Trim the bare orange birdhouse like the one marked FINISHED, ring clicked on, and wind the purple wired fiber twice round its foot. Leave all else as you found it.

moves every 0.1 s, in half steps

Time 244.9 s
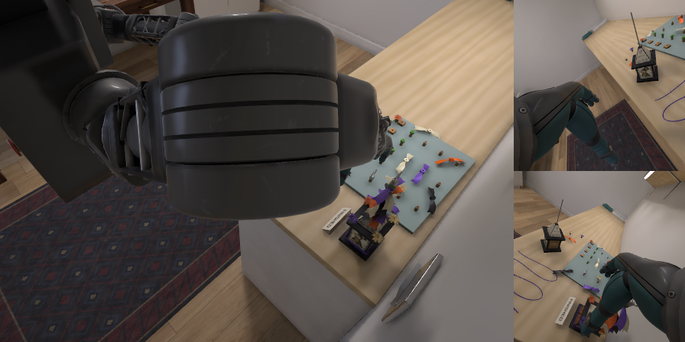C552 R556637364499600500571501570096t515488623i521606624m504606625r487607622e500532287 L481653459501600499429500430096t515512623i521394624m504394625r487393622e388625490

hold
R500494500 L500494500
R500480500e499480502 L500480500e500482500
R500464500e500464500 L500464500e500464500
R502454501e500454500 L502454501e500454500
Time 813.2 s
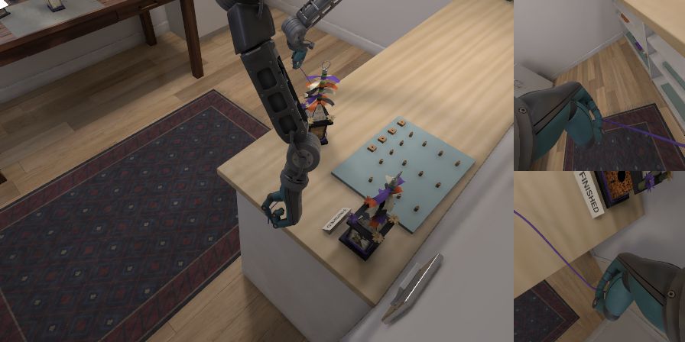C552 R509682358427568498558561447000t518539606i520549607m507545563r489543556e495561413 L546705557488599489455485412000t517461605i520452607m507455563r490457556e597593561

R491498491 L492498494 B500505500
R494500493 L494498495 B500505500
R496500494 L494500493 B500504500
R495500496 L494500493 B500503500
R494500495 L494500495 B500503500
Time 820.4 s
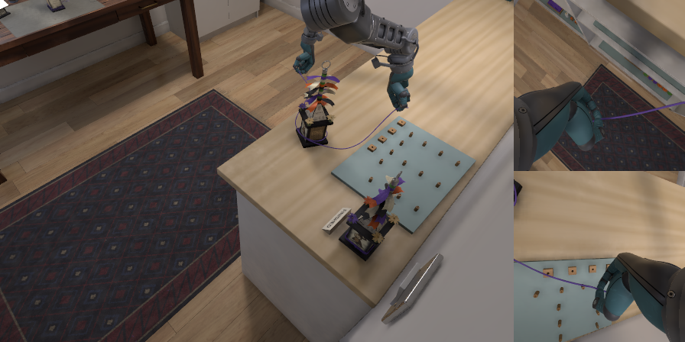C552 R619673453531563429512572569000t518539606i520549607m507545563r489543556e540578428 L545710557436567463442426467000t517461605i520452607m507455563r490457556e617593575

R488514565511490501500 L500498500503502503500
R484514565511490501500e502508514 L500498500503502503500
R480512563510490502500 L502498501
R478512563509492504500 L507500499500502500500
R472512562509492504500 L506500501
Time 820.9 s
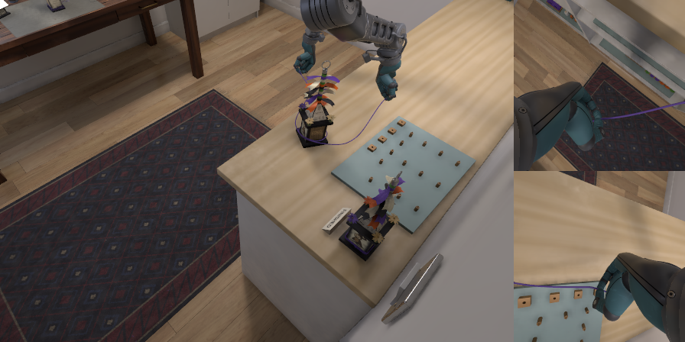C552 R614677470535570438505565576000t518539606i520549607m507545563r489543556e540581432 L545710557434566465443425466000t517461605i520452607m507455563r490457556e619593575

R469510558506492505500 L508498501501502498500
R466508555506492507500 L513496501501502498500
R462508555507494508500 L517498501501502498500
R458508553507494510500 L519498502499502497500
R453508549504494511500 L522498501499502497500
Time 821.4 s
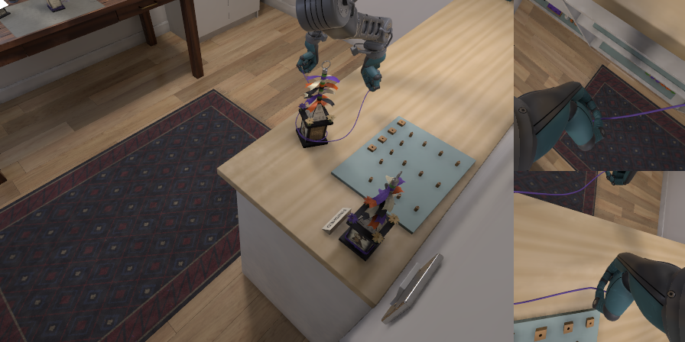C552 R604680485535576444496560580000t518539606i520549607m507545563r489543556e538584436 L549709557434567466441426467000t517461605i520452607m507455563r490457556e623593575

R452508546504494511500 L526496501500502496500
R450508543504494511500 L527496499
R446508541504494511500 L526498501500502496500
R445510539504494511500 L529498500500502496500
R443510533502492510500e489504506 L527496499500500496500
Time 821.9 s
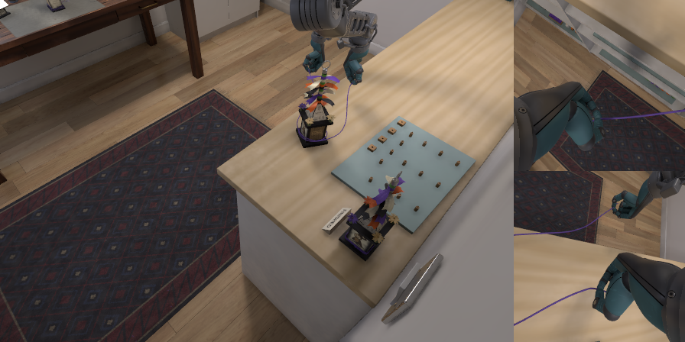C552 R591682497530581449485557581000t518539606i520549607m507545563r489543556e535586440 L556709557436570467438428468000t517461605i520452607m507455563r490457556e628592575

R446508526501492507500e490504502 L525496498500500496500
R454508523502494505500 L521498498500500496500
R466506517502496505500 L514498498
R480502511 L509498500
R491500505
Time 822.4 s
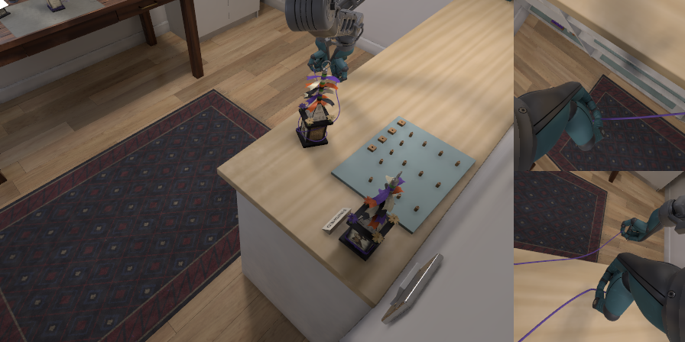C552 R580684503529583452479555581000t518539606i520549607m507545563r489543556e532587441 L561708557438572467436430468000t517461605i520452607m507455563r490457556e632591576

L500500500
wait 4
R502500501
hold
R502500501
hold
hold
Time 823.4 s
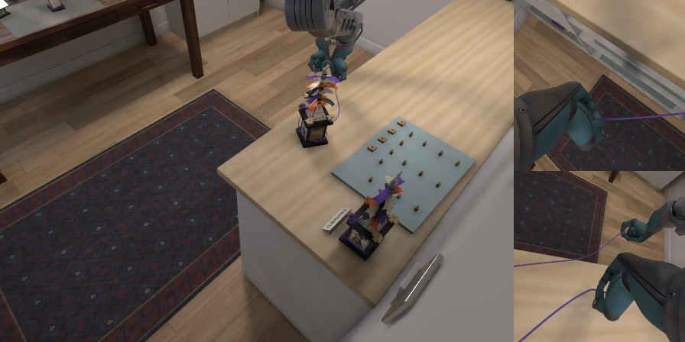C552 R580684503529583452479555581000t518539606i520549607m507545563r489543556e532587441 L561708557438572467436430468000t517461605i520452607m507455563r490457556e632591576

R504504500498502495500 L500500500501500498500
R507508499497504488500 L500502500
R513516495494510475500 L498504499500498496500
R521522492489516462500 L498506499501498494500
R529524489485520456500 L496508498501496492500
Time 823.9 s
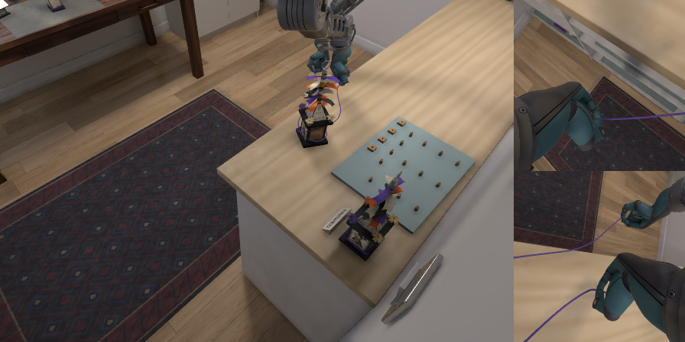C552 R584687501540572443499562578000t518539606i520549607m507545563r489543556e528589444 L561709557441574467433433467000t517461605i520452607m507455563r490457556e630592576

R535524485483524455500 L497508497502496490500
R540520479481528459500 L497508497504496491500
R541516473482530463500 L498508499504496491500
R541510468482532472500 L497506497501496492500
R538506465482532481500 L497506497501496492500
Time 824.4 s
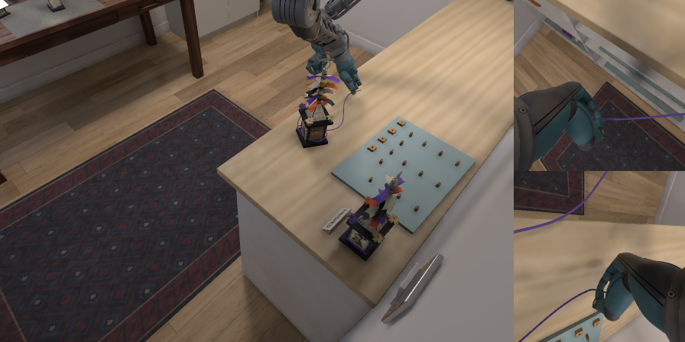C552 R595690493541547422539569562000t518539606i520549607m507545563r489543556e526593458 L560711556449579467430439463000t517461605i520452607m507455563r490457556e625593574

R538502460482530487500 L499506497503498493500
R535500457484530491500 L499506497502498495500
R531498455485530493500 L497506497502498495500
R530498454486528496500e540498527 L496506498502496495500
R528498453486528496500e542496524 L497504497502496495500
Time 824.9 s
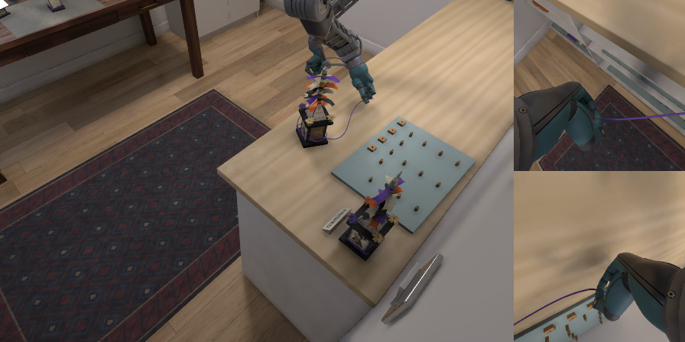C552 R603690481520533408557572538000t518539606i520549607m507545563r489543556e534594468 L560713555454583468428444460000t517461605i520452607m507455563r490457556e620593573

R527498451488528497500e539496525 L501504498501498494500
R523498453488528497500e531496529 L498504499501498494500
R521498454489526495500e528496535 L496506500502498495500
R518502466492518488500 L500506500502498496500
R516506479496510480500 L503506499
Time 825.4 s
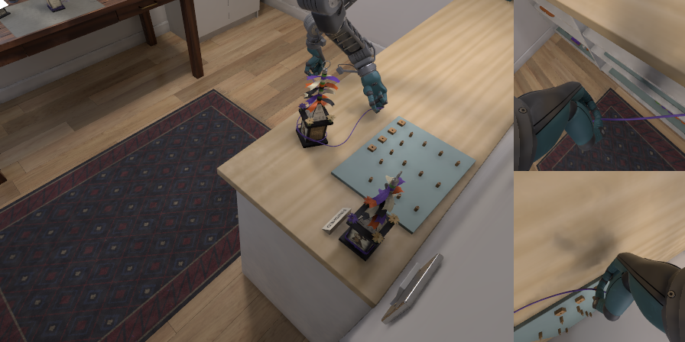C552 R608689470502523403569570518000t518539606i520549607m507545563r489543556e543593475 L560715555459585468426448458000t517461605i520452607m507455563r490457556e616594572

R515510496502500477500 L504506500498500499500
R513512510506492476500 L504504500497500501500
R506510516506488483500
R502508514505490489500 L504502502499502502500
R501504507
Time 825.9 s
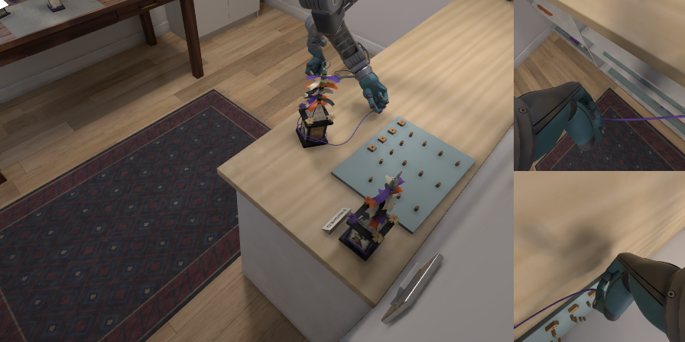C552 R610692472511526404578558525000t518539606i520549607m507545563r489543556e544592477 L561716555457584467426447459000t517461605i520452607m507455563r490457556e616594572

hold
hold
hold
R498500504501498498500 L498500499498500499500
R495498511502496496500 L497502501
R486496522504490495500 L492506503497502501500
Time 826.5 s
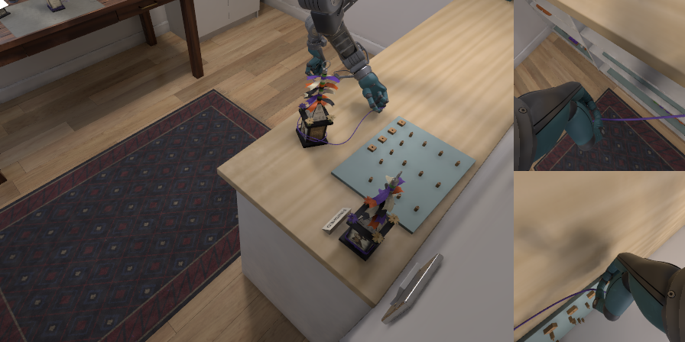C552 R610692473513527405578556527000t518539606i520549607m507545563r489543556e543593476 L561716555458584466426447460000t517461605i520452607m507455563r490457556e616594572

R480494530504486495500e459508488 L491508505496504500500
R474494537505482494500e453506487 L492508503493506501500
R472494542507480494500 L493508506493506501500
R468496541507480494500 L497506503494506499500
R465498539508480497500 L496504500493504501500
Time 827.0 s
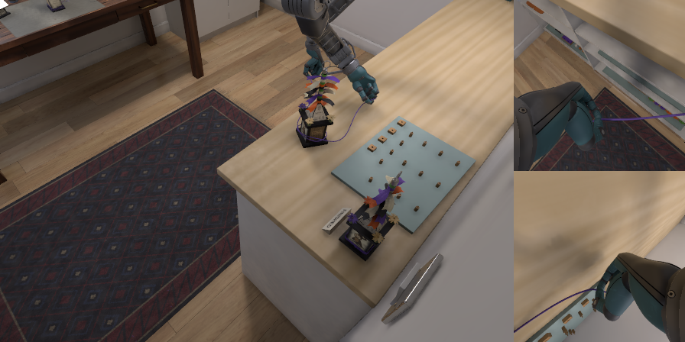C552 R604690483530531410575550542000t518539606i520549607m507545563r489543556e532594472 L559718556456582464424444466000t517461605i520452607m507455563r490457556e612594571

R462498540508480497500 L499504502493504501500
R462498535505480498500 L504502502493504501500
R457500531507480499500 L504500500493506501500
R454500528506480501500 L504500500495504502500
R452500522506480501500 L505500498494504504500
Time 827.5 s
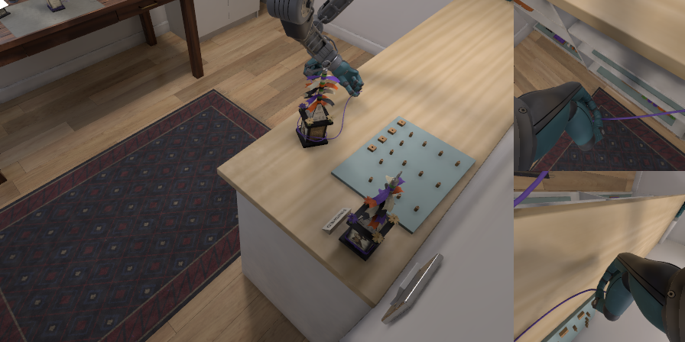C552 R594690492546536419567546558000t518539606i520549607m507545563r489543556e522594465 L559718556453579461424441473000t517461605i520452607m507455563r490457556e612594572

R451502521506480501500 L508498497492504503500
R451502517504478502500 L512498499493504501500
R450502514505478502500 L510498498495504502500
R452500509505482502500 L510498498494504504500
R460500506504484502500 L510498498494504504500
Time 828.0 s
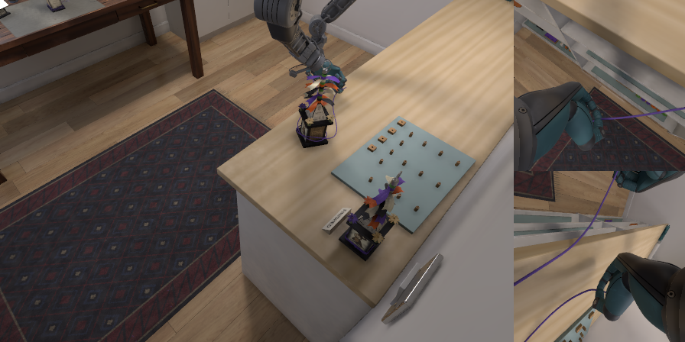C552 R581691497559541431553544572000t518539606i520549607m507545563r489543556e514592458 L561718555449575458424438479000t517461605i520452607m507455563r490457556e615594573

R472500505502488501500 L506498501
R484502501502492501500 L504498500497502501500
R493502501 Le502500510
hold
hold
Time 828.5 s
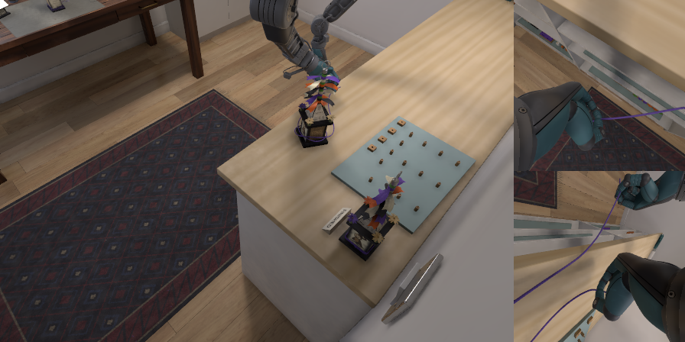C552 R577691498564542435548543576000t518539606i520549607m507545563r489543556e512591455 L562717555448574458425437482000t517461605i520452607m507455563r490457556e617593574

hold
hold
R500500500
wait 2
R495500502499496502500
R488500503501490503500e501496483 L501500498502502501500
R474500504501482507500e498492471 L501500498503504503500
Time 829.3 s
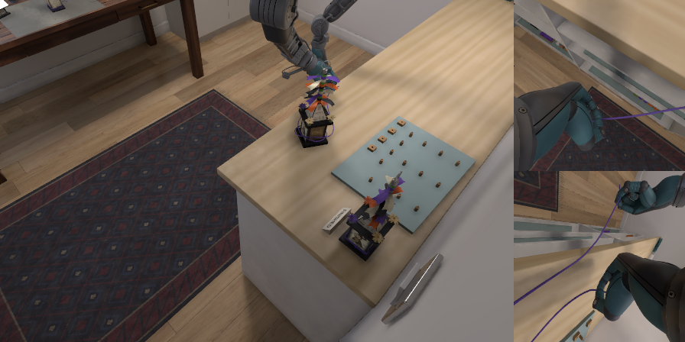C552 R575691499566544439544544578000t518539606i520549607m507545563r489543556e512591453 L562717555447574459425436482000t517461605i520452607m507455563r490457556e617593574

R464500506500472509500 L503500497503504503500
R453502507499466513500 L503498497503506503500
R448504507498462514500 L503496497503506503500
R449504505496460514500 L507496499503504503500
R448504503493460515500 L507496499503504503500
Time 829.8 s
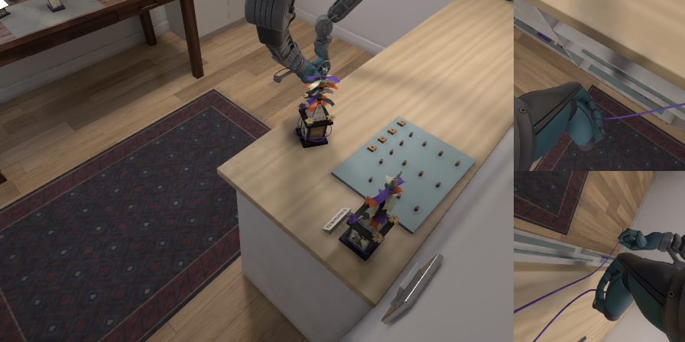C552 R563692501577551462510549586000t518539606i520549607m507545563r489543556e509587443 L563716555443573463426434483000t517461605i520452607m507455563r490457556e622593574

R446506502493462516500 L506496496
R448508498490464517500 L507494494
R449510497488464517500 L508492497502498496500
R452514496486466516500e494490484 L510490498503496493500
R453520492483468514500e496496494 L509486495503494488500
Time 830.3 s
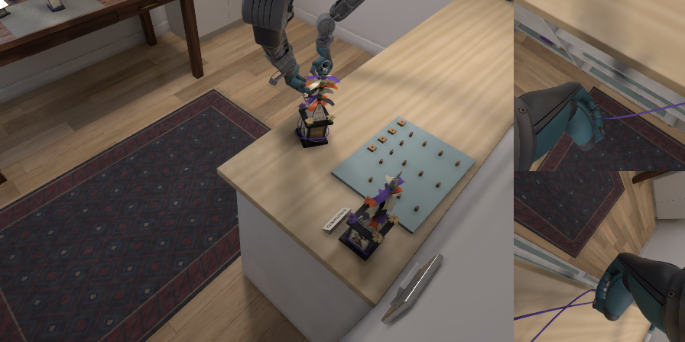C552 R549695502578559481475558578000t518539606i520549607m507545563r489543556e507583436 L566714554445576464425437482000t517461605i520452607m507455563r490457556e625593574

R453526492481472513500e499500502 L511482496505490485500
R458530490478474510500e500504509 L509478495505488480500
R460530491476474509500e495508515 L511476494506486476500
R457530487474472508500e495508515 L510474493508484473500
R458526485474472508500e494506517 L511474494506484472500
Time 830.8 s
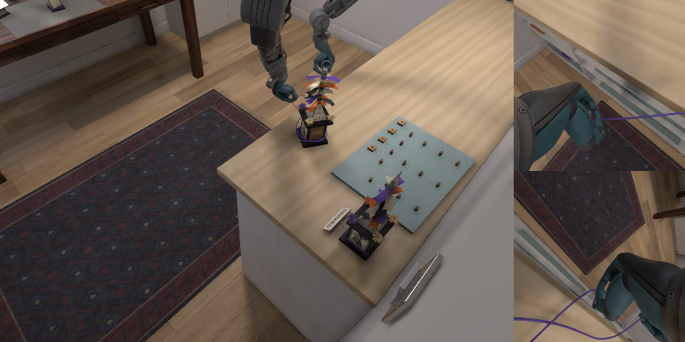C552 R538703499577563488452569554000t518539606i520549607m507545563r489543556e506584438 L570709552467587463416455469000t517461605i520452607m507455563r490457556e624593575

R455522482472468509500e491504516 L511474494505488474500
R456516480471466511500e488502512 L513476495503490473500
R456510476467464514500e494502504 L514478493499494473500
R457504474466462517500e494500504 L512478492496500476500
R462500476468464518500e488498508 L512482492493504477500
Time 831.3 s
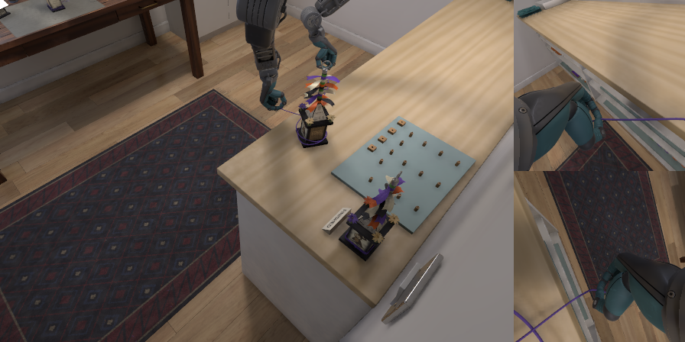C552 R526706493572569494432572515000t518539606i520549607m507545563r489543556e504584441 L574703550490592462410475465000t517461605i520452607m507455563r490457556e618594574

R471498478472470518500e491500509 L511484496492506479500
R477500483478478514500e499504506 L505490498491506485500
R489500491487488509500 L504494500495504491500
R497500497494494504500 L503498499498502495500
R498498499497498501500
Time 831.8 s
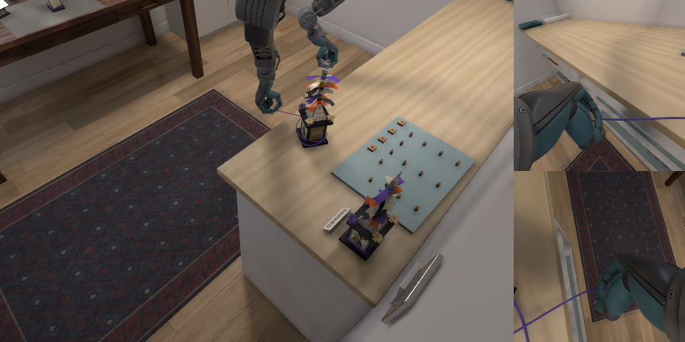C552 R522706490566575494425566494000t518539606i520549607m507545563r489543556e504585442 L576701549498591458406483469000t517461605i520452607m507455563r490457556e614594573

L500500500
hold
hold
R499500497497496503500 L503498497498504499500
R495500496492488507500 L508496497495508496500
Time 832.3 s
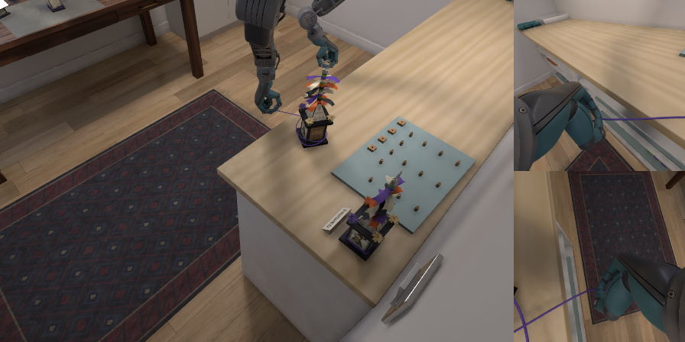C552 R521706489565576494424564491000t518539606i520549607m507545563r489543556e504585442 L576701549497590457406484471000t517461605i520452607m507455563r490457556e615594573

R491500491486478511500e499502508 L518492495491514491500
R485500484479468517500e497504512 L525490494487518490500
R477498478473458521500e501506512 L533490491486522487500
R477498474471452520500e495504515 L538490489485524484500
R471496467471448520500e489502515 L540490485483520484500
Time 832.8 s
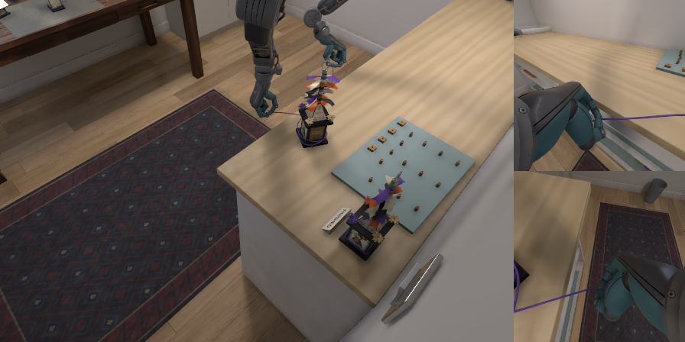C552 R516706484553585498425546452000t518539606i520549607m507545563r489543556e504586445 L584698546499585447401493490000t517461605i520452607m507455563r490457556e619593574

R468494464471446515500e482498511 L537492486485512484500
R472494456475446513500e484496501 L541496483488506483500
R472492454477446512500e483492494 L541500481490500484500
R479490449479448508500e479488488 L540502481493496486500
R481488450482450505500 L537502482493494486500
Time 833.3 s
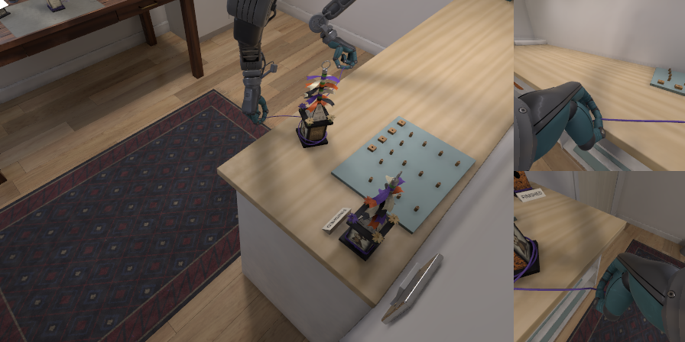C552 R509704472544590503456524414000t518539606i520549607m507545563r489543556e499584444 L595697542509579439400506493000t517461605i520452607m507455563r490457556e620594572

R485488447485452504500 L534504483495492487500e482500501
R490488445486456502500e482482476 L532504484497492488500e479500502
R494490445487458500500e479480477 L531504485497492488500
R495492447487460500500e488482477 L526504486496494489500
R503492444487462499500e491484476 L522502486497496492500
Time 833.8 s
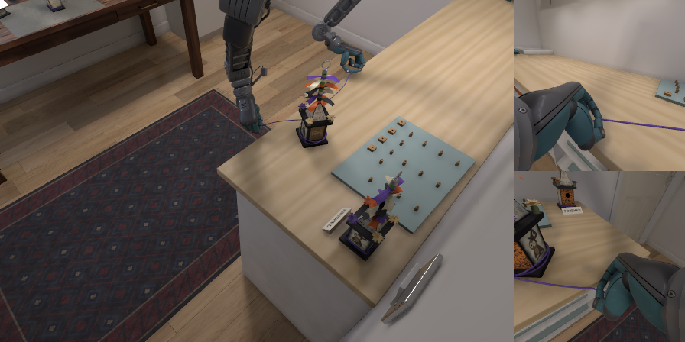C552 R506702458540591508494512401000t518539606i520549607m507545563r489543556e495580438 L604698537521575437402516486000t517461605i520452607m507455563r490457556e615594570

R506494443490464498500e488482479 L520502489499498493500
R508496444491466496500e492484479 L518502490501500494500
R510498445491468496500e495486482 L514500489502502495500
R518498447491470496500e494488484 L515500491504504495500
R520498447494470495500e499488484 L514500493504506495500
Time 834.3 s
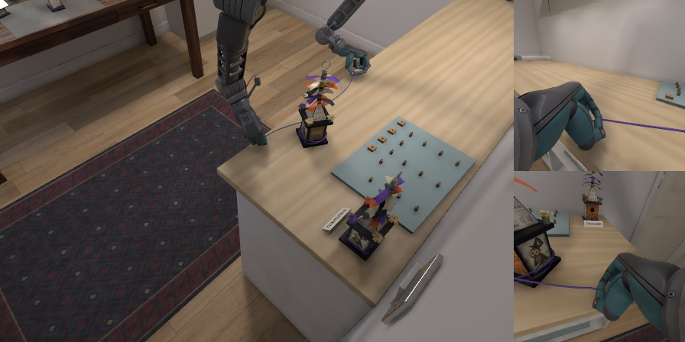C552 R510701444540591513524503403000t518539606i520549607m507545563r489543556e493575433 L608699535524575438403522488000t517461605i520452607m507455563r490457556e616594569

R523498449494472495500e502490486 L511500494504508495500
R526498453495476496500e501492487 L509500495506508496500
R527500460495480496500e503494488 L505500498505508498500
R525500465497482497500 L505500498505508498500
R518500475499488497500 L503500499505506498500
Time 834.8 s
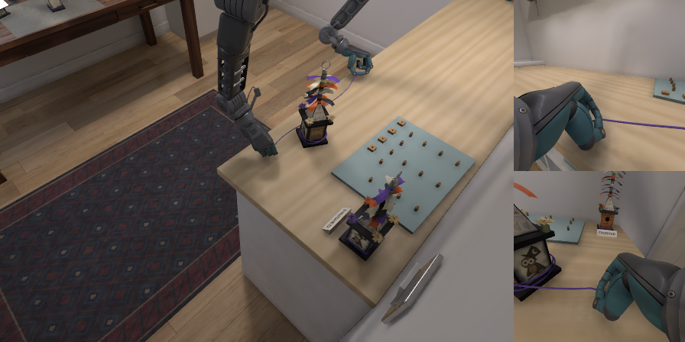C552 R517701433540590517544498410000t518539606i520549607m507545563r489543556e494574429 L610699534522577441403525497000t517461605i520452607m507455563r490457556e619594569

R512498483499494497500 L501500498503504499500
hold
R501500498
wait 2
R500500500
hold
R502500501 L499500497
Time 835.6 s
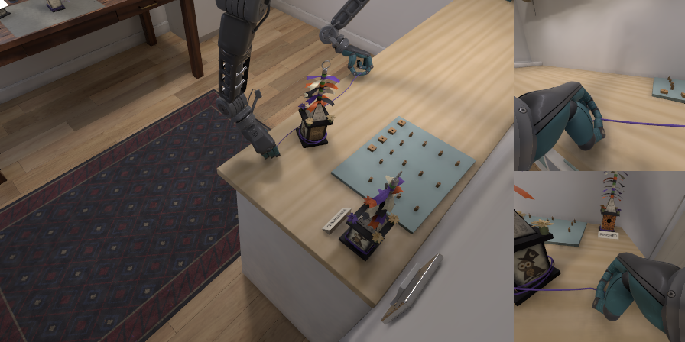C552 R517701431540590518545497411000t518539606i520549607m507545563r489543556e495573428 L610699534521578441403525498000t517461605i520452607m507455563r490457556e620594569

R505500504 L494500493
R506500507500498500500 L492500490
R507500508 L492500490
R507500508 L491500491
R507500508 L491500491
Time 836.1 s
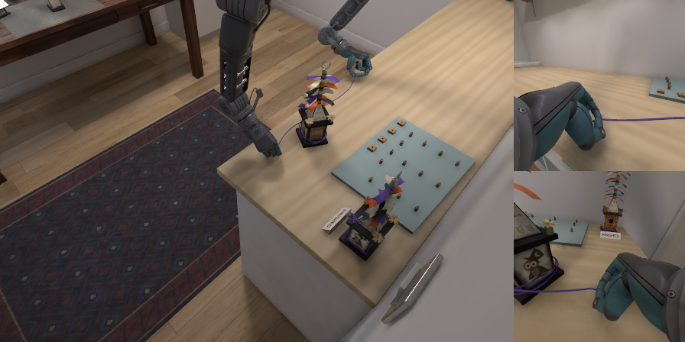C552 R519701433540590518545497411000t518539606i520549607m507545563r489543556e495574428 L609699531521578441403525498000t517461605i520452607m507455563r490457556e619594567

R506500507 L491500491
R507500508 L492500490
R506500507 L493500490
hold
L500500500
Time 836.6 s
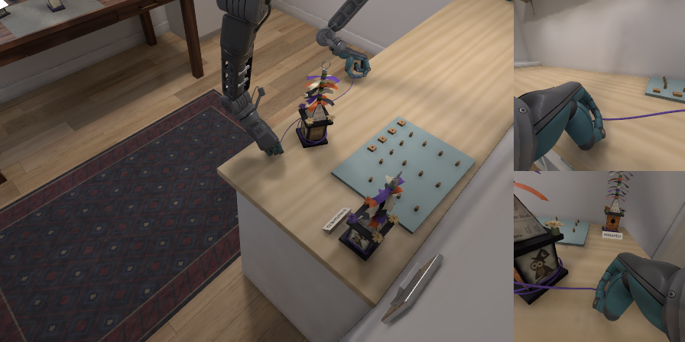C552 R520701435540590518545497411000t518539606i520549607m507545563r489543556e496574428 L607699529521578441403525498000t517461605i520452607m507455563r490457556e617594566

hold
hold
hold
R497498503504502500500 L497500503501500503500
R491498509509502500500 L491502509502502505500
R484496517518502499500 L485504518502502510500
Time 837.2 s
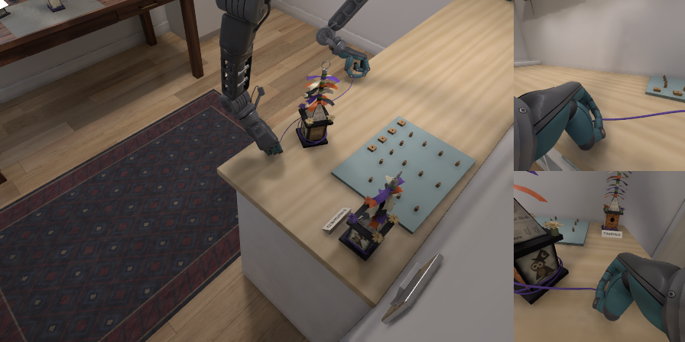C552 R520701435541589520545500411000t518539606i520549607m507545563r489543556e495573428 L606699530520579441403523499000t517461605i520452607m507455563r490457556e618594567

R478494525527502499500e483486494 L478504523501502512500
R473494531531504499500e480484495 L472504529502502514500
R470494537533504500500e481486498 L466506531502502519500
R474494543533506500500e482490501 L468506532504500520500
R476494544533508500500e488494503 L470504528505498518500
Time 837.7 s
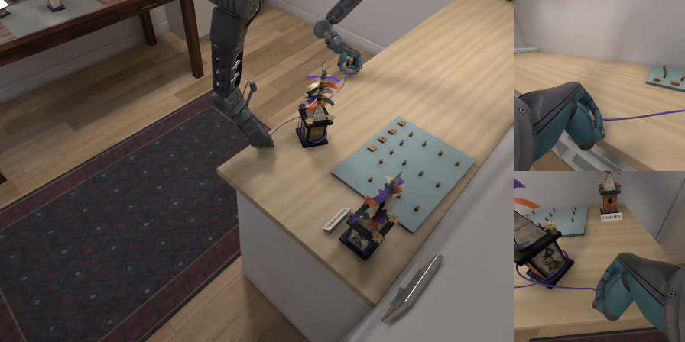C552 R513699445542580542541525412000t518539606i520549607m507545563r489543556e491570427 L598700538507582443400509500000t517461605i520452607m507455563r490457556e620594571

R479496546531508499500 L467504524503496517500
R483496547527508499500 L469506521502496514500
R486498551527510499500e487504514 L472506518503494512500
R489498552525512498500 L475504517503492512500
R493498549523514497500 L473504516503490512500
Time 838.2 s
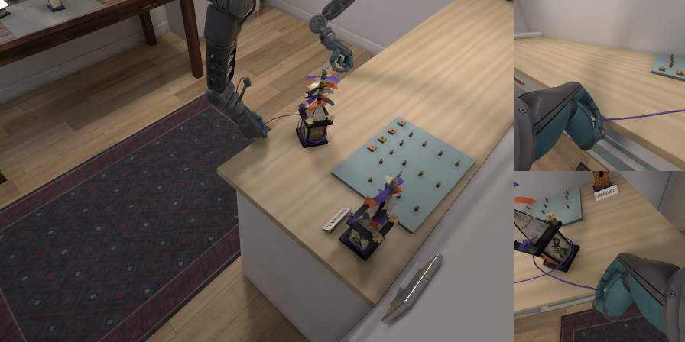C552 R509697459548566557534546418000t518539606i520549607m507545563r489543556e488571430 L590701543499584445400496495000t517461605i520452607m507455563r490457556e619593574

R499498550521514497500 L476504513504488511500
R502500554521516497500 L478504510503486508500
R506502553521516497500 L479504508504484506500
R509502552521518498500 L481502507504482506500
R512502551521520498500 L483502503505480504500
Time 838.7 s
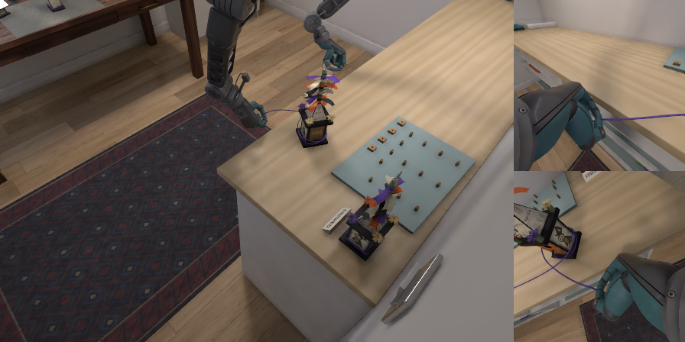C552 R510697473559553561523562425000t518539606i520549607m507545563r489543556e489575435 L584702546500585448403489481000t517461605i520452607m507455563r490457556e615593575

R517504549520522500500 L486502502506476505500
R519506550520522500500 L484502501508474506500
R522506548522524501500 L485502500508472506500
R525506547523524502500 L486502498508470506500
R528508544524526504500 L486502496508470506500
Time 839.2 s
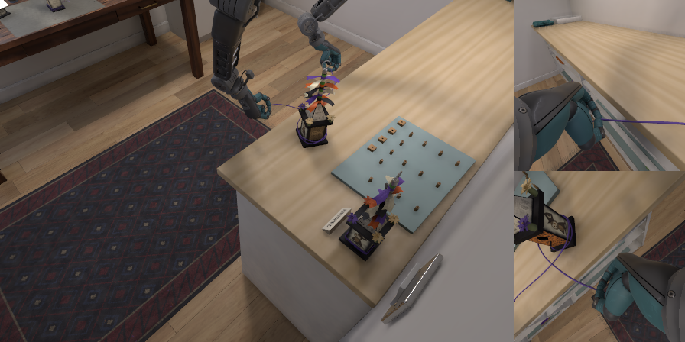C552 R516697486571542557508576435000t518539606i520549607m507545563r489543556e490579442 L580703547508589455411486457000t517461605i520452607m507455563r490457556e609593573

R531508543526528505500 L486500496508470506500
R533508544527530503500 L488500497508470506500
R535508540528530502500 L489502495507470508500
R538510537528532502500 L490502493507470508500
R539510535529536500500 L490502493507470510500
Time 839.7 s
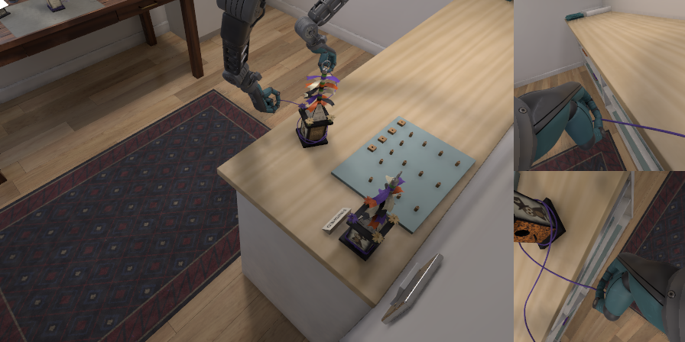C552 R526699496584531544490590457000t518539606i520549607m507545563r489543556e494584449 L577704545514593465427485433000t517461605i520452607m507455563r490457556e606593571

R542508534530540501500 L489502495507474510500
R543506531530540501500 L492502499505478509500
R541506525528540502500 L494502495503482508500
R533504524524536500500 L495504496502486505500
R525502518518526499500 L496504498501492503500
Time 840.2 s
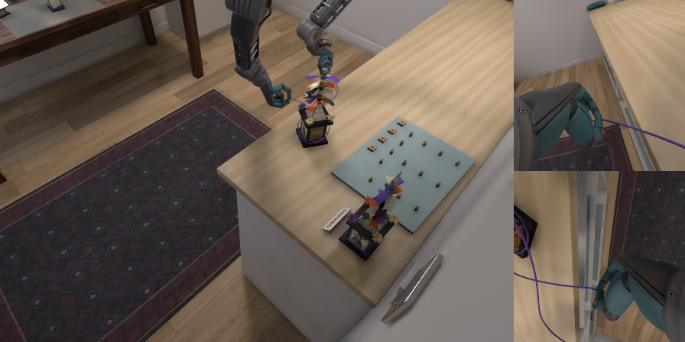C552 R537701503596522518480597488000t518539606i520549607m507545563r489543556e498588457 L575705544513595471443483419000t517461605i520452607m507455563r490457556e605594570

R514502508511516501500 L498502499501496503500
R507500503506508501500
hold
hold
hold
hold
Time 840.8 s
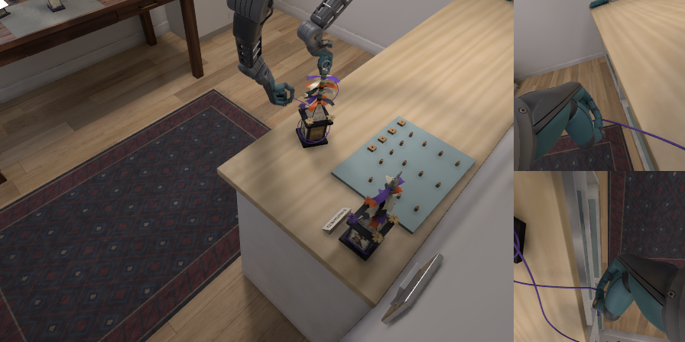C552 R539701504597522512479598495000t518539606i520549607m507545563r489543556e498588459 L575705544513595472445483418000t517461605i520452607m507455563r490457556e605594570

hold
hold
L501498503
hold
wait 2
R498504499498506504500 L500502500498502499500
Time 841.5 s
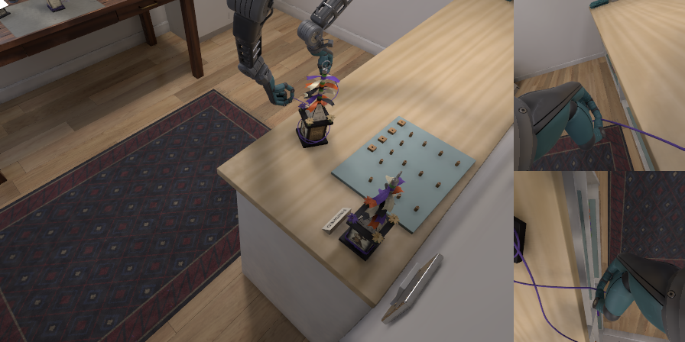C552 R539701504597522512479598495000t518539606i520549607m507545563r489543556e498588459 L575705545513595472445483418000t517461605i520452607m507455563r490457556e606594570

R496508500497514507500e501502512 L501504503498504499500
R491512500495524515500 L502506505500510500500
R489518495492532523500 L505508509501516498500
R483522494491540529500 L508508510499522497500
R479526493491544535500 L508508512499526497500
